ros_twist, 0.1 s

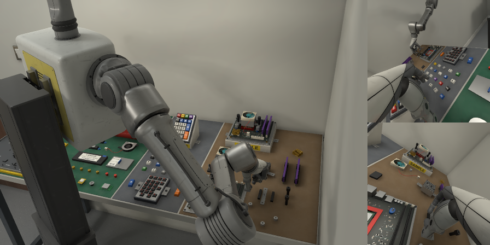R 458 -321 46, 0 -1 -100, 98 19 0, 6, tips 17 35 122, 18 67 124, 7 47 80, -11 43 71. L 379 191 133, 0 0 -100, -14 99 0, 104, tips 9 10 133, 25 -112 135, 7 -113 135, -11 -113 131. Base. Camera -307 -903 880, 54 67 -51, 75 -66 -7

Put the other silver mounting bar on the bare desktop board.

right_twist: {linear: {x: 0.065, y: -0.081, z: -0.066}, angular: {x: 0.00, y: 0.00, z: 0.70}}
right_gripper: {position: 0.006}
right_thumb: {thumb_x: 0.000, thumb_y: 0.000, thumb_z: 0.000}
right_index: {index_x: 0.000, index_y: 0.000, index_z: 0.000}
right_middle: {middle_x: 0.000, middle_y: 0.000, middle_z: 0.000}
right_ring: {ring_x: 0.000, ring_y: 0.000, ring_z: 0.000}
left_twist: {linear: {x: 0.003, y: -0.004, z: 0.000}, angular: {x: 0.00, y: 0.00, z: 0.00}}
left_gripper: {position: 0.104}
left_thumb: {thumb_x: 0.000, thumb_y: 0.000, thumb_z: 0.000}
left_index: {index_x: 0.000, index_y: 0.000, index_z: 0.000}
left_middle: {middle_x: 0.000, middle_y: 0.000, middle_z: 0.000}
left_ring: {ring_x: 0.000, ring_y: 0.000, ring_z: 0.000}
cmd_vel: {linear: {x: 0.000, y: 0.000}, angular: {z: 0.00}}
